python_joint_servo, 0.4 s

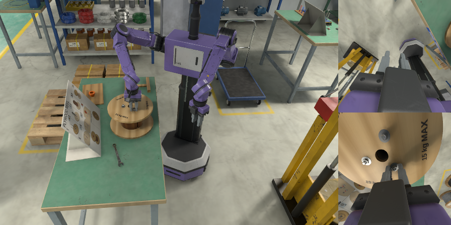R joints 124 34 44 97 -41 -76 -137, 526 -189 1025, 0 0 -100, -41 91 0, 21. L joints 144 -2 4 82 19 -72 -1, 573 213 1114, 0 0 -100, -44 -90 0, 28. Torso joints 827. Base. Camera 1500 407 1981, -71 -27 -66, -38 92 3
right.servo_j([2.169, 0.586, 0.767, 1.694, -0.720, -1.322, -2.398])
right.gripper.move(0.021)
left.servo_j([2.507, -0.030, 0.065, 1.438, 0.329, -1.255, -0.026])
left.gripper.move(0.028)
torso.move(0.827)
base.move(0.000, 0.000, 0.000)

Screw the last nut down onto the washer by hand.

right.servo_j([2.191, 0.605, 0.759, 1.724, -0.721, -1.323, -2.384])
